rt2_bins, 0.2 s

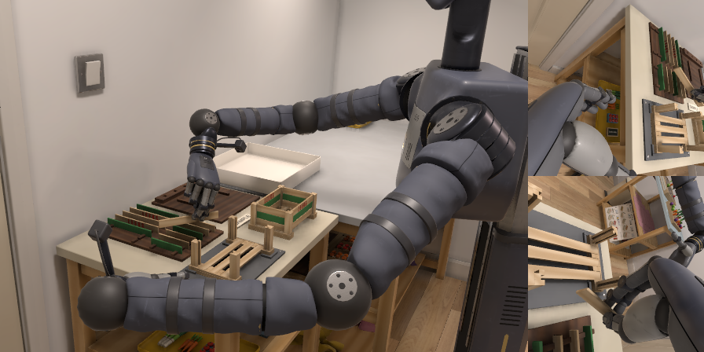R 570 -39 104, 26 21 -94, -50 87 6, 0, tips 15 39 124, 24 53 126, 6 54 125, -10 41 58, -21 39 53. L 567 279 112, -50 -83 -26, -81 33 49, 96, tips 15 12 123, 21 -106 124, 4 -106 125, -13 -107 122, -28 -104 102. Camera 314 1068 609, 9 -94 -34, -99 -11 4

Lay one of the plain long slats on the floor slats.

0 91 136 134 128 128 171 254 128 128 128 128 128 128 128 128 128 128 128 127 128 129 127 128 128 128 128 128 128 0 128 128 128 128 128 128 128 128 128 128 128 128 128 128 128
